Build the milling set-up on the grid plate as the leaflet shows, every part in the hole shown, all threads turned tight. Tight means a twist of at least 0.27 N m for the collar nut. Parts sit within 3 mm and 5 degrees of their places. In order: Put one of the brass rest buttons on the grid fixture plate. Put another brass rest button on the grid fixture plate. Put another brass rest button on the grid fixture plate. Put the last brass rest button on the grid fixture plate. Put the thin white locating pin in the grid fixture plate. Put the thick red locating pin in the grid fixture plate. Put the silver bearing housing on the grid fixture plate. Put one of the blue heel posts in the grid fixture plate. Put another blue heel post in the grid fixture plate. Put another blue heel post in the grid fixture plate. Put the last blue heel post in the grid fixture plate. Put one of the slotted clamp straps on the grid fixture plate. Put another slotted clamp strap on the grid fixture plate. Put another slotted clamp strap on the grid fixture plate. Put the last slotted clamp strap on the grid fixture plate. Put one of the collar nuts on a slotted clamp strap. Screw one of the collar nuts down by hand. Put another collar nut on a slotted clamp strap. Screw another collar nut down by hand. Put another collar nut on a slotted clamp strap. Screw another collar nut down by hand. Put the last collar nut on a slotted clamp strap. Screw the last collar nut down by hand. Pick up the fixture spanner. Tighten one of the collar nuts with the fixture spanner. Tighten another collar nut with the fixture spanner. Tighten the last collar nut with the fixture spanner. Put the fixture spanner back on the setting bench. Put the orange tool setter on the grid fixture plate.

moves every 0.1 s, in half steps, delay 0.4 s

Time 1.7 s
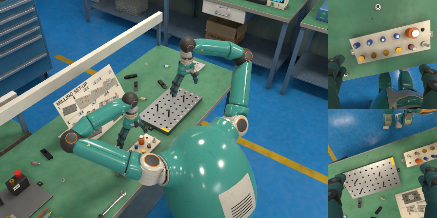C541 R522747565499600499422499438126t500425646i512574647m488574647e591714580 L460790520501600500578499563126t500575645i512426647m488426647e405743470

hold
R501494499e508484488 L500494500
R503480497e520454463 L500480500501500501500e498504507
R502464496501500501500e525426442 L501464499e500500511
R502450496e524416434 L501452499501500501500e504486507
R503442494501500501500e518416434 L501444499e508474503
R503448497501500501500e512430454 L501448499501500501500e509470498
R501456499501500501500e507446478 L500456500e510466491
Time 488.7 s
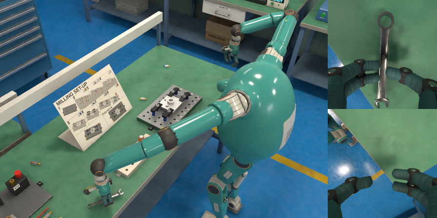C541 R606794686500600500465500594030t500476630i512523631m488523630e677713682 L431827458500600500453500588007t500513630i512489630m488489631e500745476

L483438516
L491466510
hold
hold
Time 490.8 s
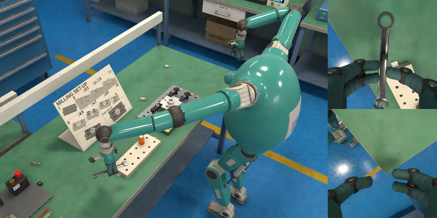C541 R619794705500600500466500594030t500476630i512523631m488523630e689713699 L437802482500600500453500588007t500513630i512489630m488489631e508736499

B500464499
B500465499
B500466500
B500468500
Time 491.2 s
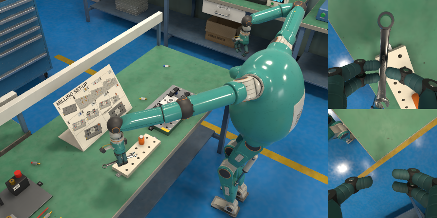C541 R629794718500600500466500594030t500476630i512523631m488523630e698713713 L446801496500600500453500588007t500513630i512489630m488489631e518736512

B500471500
B500474500
B500477500
B500481500
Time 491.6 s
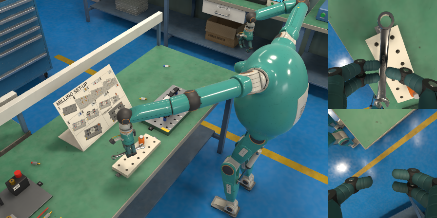C541 R638794731500600500466500594030t500476630i512523631m488523630e708713725 L455801508500600500453500589007t500513630i512489630m488489631e527736525

B500485500
B500489500
B500493500
B500497500
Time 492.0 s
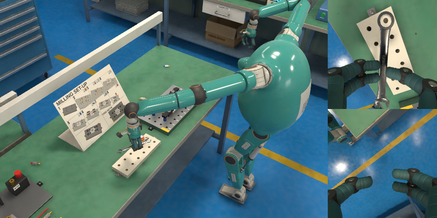C541 R644794740500600500466500594030t500476630i512523631m488523630e715713735 L462801518500600500454500589007t500513630i512489630m488489631e533736535

hold
hold
L505492518502486501500
L514490537502470501500
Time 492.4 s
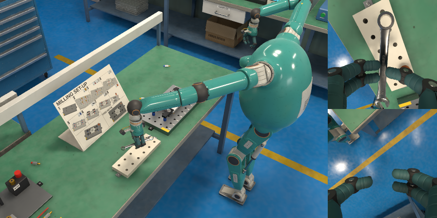C541 R647794744500600500466500594030t500476630i512523631m488523630e718713739 L464801521500600500454500589007t500513630i512489630m488489631e536736539

L522494552500458500500t500496497i500503499m500504498
L528502569498446499500
L531502578499436498500
L533502580501434498500
